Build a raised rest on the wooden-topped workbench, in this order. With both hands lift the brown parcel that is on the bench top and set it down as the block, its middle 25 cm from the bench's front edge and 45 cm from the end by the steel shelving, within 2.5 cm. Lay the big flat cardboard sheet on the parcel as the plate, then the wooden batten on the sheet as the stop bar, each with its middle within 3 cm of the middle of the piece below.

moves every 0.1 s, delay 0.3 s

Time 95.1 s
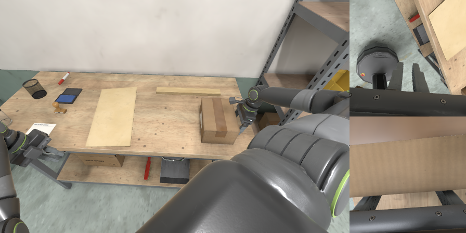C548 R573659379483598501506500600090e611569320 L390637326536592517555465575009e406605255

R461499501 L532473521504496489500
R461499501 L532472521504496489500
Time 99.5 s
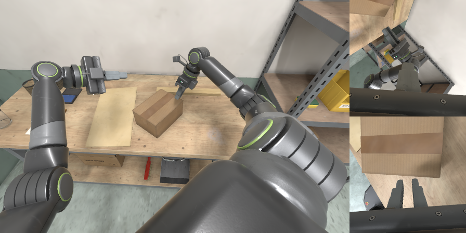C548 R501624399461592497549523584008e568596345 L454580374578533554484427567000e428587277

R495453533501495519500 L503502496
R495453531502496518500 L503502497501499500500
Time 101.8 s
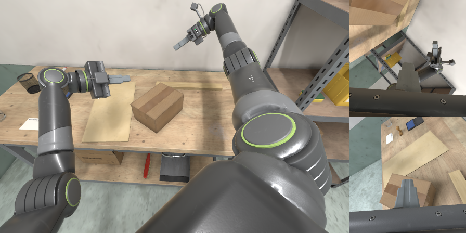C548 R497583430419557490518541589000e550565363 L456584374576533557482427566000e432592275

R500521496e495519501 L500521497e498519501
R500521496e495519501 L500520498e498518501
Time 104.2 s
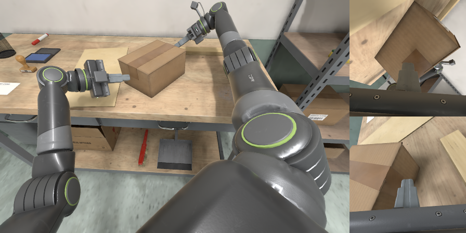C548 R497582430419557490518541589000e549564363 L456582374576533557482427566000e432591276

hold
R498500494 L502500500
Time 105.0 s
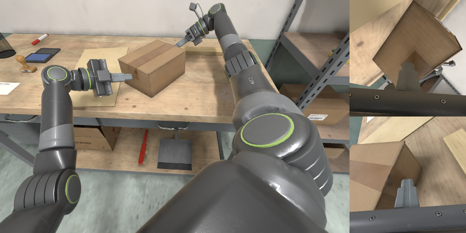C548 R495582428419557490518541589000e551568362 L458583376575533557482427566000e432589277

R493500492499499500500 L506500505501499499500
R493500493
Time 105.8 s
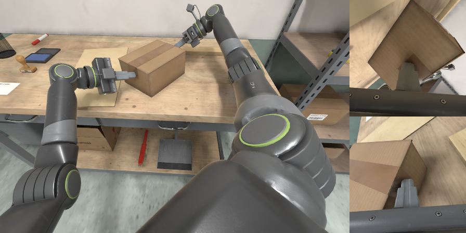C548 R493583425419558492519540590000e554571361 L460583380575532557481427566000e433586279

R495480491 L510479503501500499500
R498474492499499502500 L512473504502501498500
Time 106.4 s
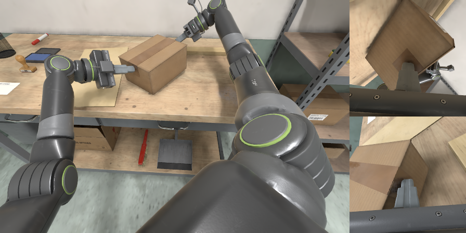C548 R494577425419559492520539590000e555568361 L460578380575533557481427566000e432582280

R513499498499502502500 L520499510503502496500
R513510499499502502500 L519510509502501495500
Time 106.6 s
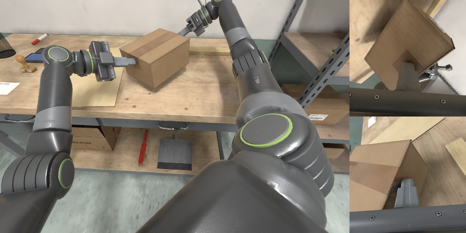C548 R497570426419559495523539589000e557564361 L462570382577530557481427565000e431578282

R512518498499502502500 L517518508502501496500
R508522498500501502500 L515522506502501497500
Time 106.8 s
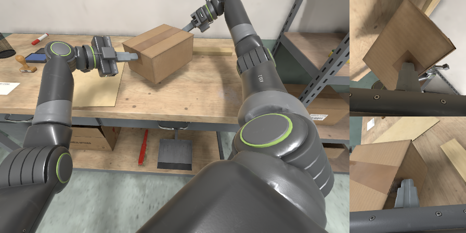C548 R502567426419559498526539588000e560563361 L465568385578527556480426564000e432573284

R503523496500500501500 L513522503501501498500
R498520494 L510519500
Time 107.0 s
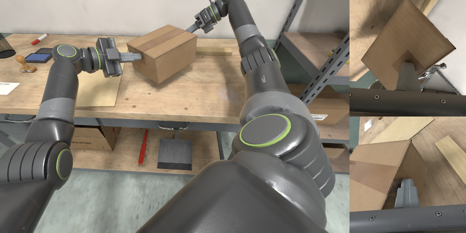C548 R505569427419559499528540587000e563563360 L467569387579525556479426563000e433572284

R494515492 L508509498501499499500
R492509491499498502500 L508502496
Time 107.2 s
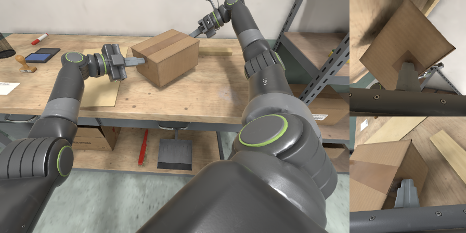C548 R508573428419558501530540587000e566565358 L469574389580522556477425563000e434569285

hold
L508502496499500501500
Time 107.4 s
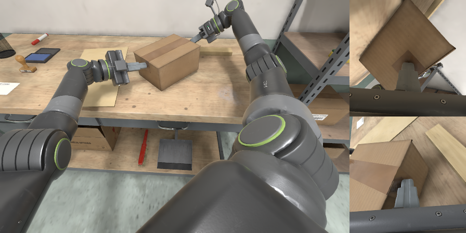C548 R510580429419559503532539586000e567567357 L470581390581521555477425562000e434563286

hold
hold
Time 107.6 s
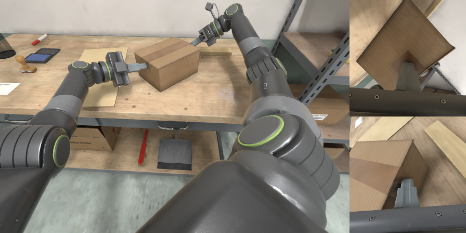C548 R510582429419559503532539586000e568569357 L469581391581519556475425561000e434562287

R492498495 L508502495
R494498496 L507502493e503511500
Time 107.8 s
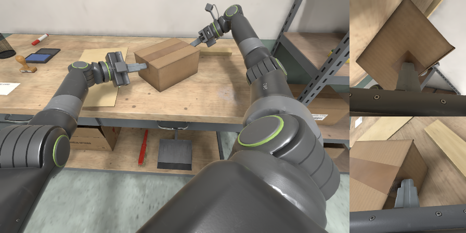C548 R510583429419559503532540586000e568569357 L469581391581519556475425561000e434562287

R497498499 L504502490499501500500e501524494
R502498502 L498501486
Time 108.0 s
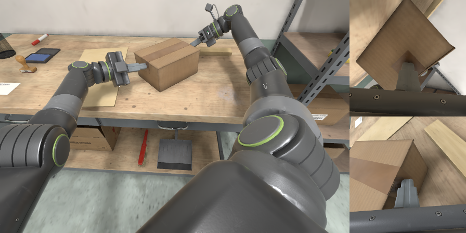C548 R510583429419559503532540586000e567569357 L469581391581519556475425561000e434562287

R508498507500500499500 L488499481498500502500
R514497512502502495500 L475495475498500503540
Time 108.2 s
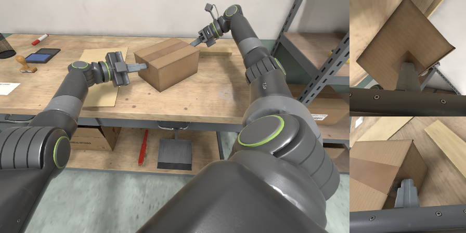C548 R510583429419558502531540586000e567569357 L469581390580520556476425561000e434565286

R517499513504503490500 L464497470496500505540
R517502515505505484500 L456498467495500507540
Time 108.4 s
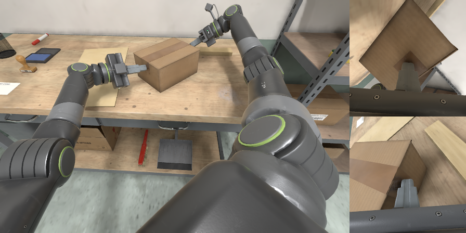C548 R510582430418558501530541586000e565568358 L469581388581520555476426562000e434572284

R518505516506507479500 L452500464494500509540
R518507516507508476500 L450503462494501511540
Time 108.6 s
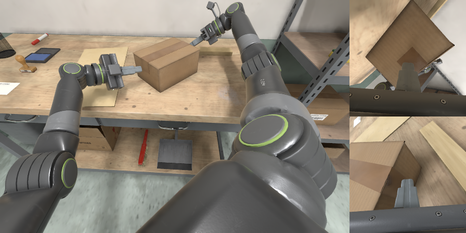C548 R513582433420560503532538586000e562565359 L464581383580523555477426563000e432580281

R519507516508509474500 L449506462496501514540
R520506516508509474500 L448509463498500516540
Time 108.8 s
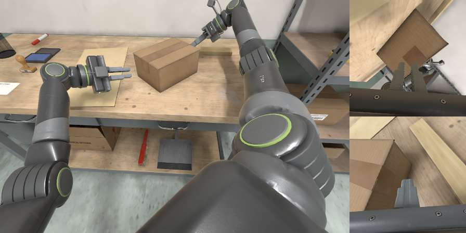C548 R517583437428569508539531586000e560562361 L454580377579529555481427566019e427585278

R520505516508509474500 L447513466501499518540
R520504515508509474500 L446519472503499520534
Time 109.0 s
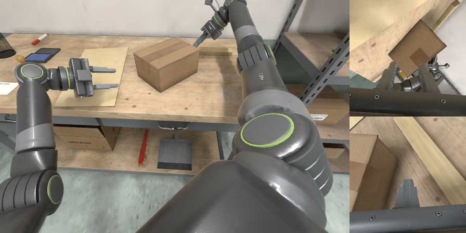C548 R521585441442580515549519585000e558561362 L443581369576538553487429569048e422588275

R520503515508509474500 L445525481506499521500
R520504515507509474500 L445529490509498520500
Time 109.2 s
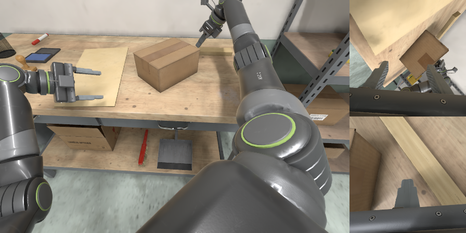C548 R526586445461589524557503582000e556560362 L432583361570548553495429571076e416591271

R519505515507509475500 L449531498510497518500
R519504514507508476500 L455531505509497516500
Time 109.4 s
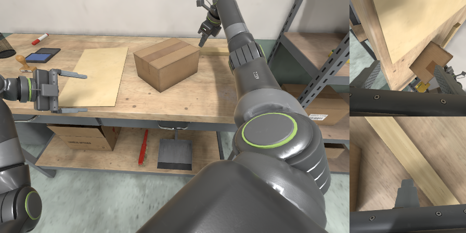C548 R529587448476592529560491579000e552561363 L423586356564555554503428569098e411594267

R516505511506507479500 L467527510507498512500
R512507507505505484500 L480521512506498508500
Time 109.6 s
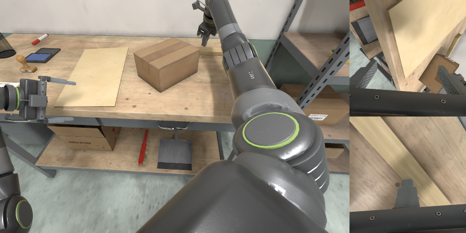C548 R535588453501593537562470573000e547561364 L408594353551562559516425564110e407596263

R508508503504503490500 L492513511503498505500
R504507500502501495500 L501507508501499502500
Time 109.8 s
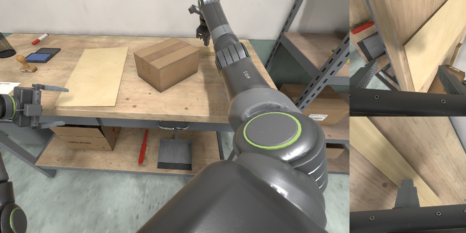C548 R538589456516590540560459568000e542561365 L400599354545563564522423560110e405598260

R502504498 L503502504
hold
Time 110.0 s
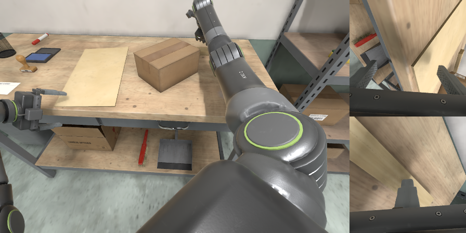C548 R542591459533584543556446563000e538562365 L393606357538563568528422556110e405598259

hold
hold
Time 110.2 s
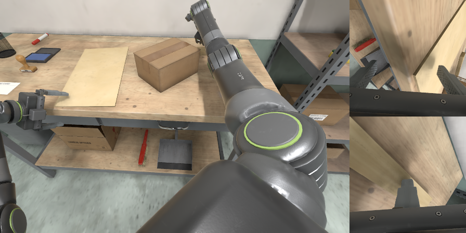C548 R543593460537582544554443562000e537563365 L392608359536563569529422556110e406598260

hold
hold
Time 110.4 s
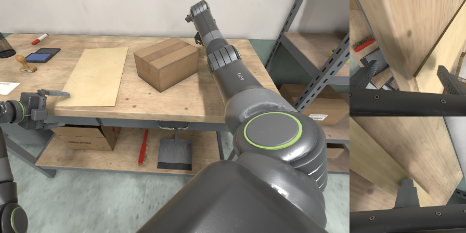C548 R543594460537582544554443562000e537564365 L393609360536563569529422556110e406598260

hold
R500498496 L501499499
R500498495
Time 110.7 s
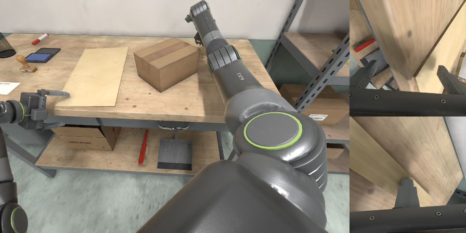C548 R543594460537582544554443562000e537564365 L393608360536563569529422556110e406598260

L500498499
hold
hold
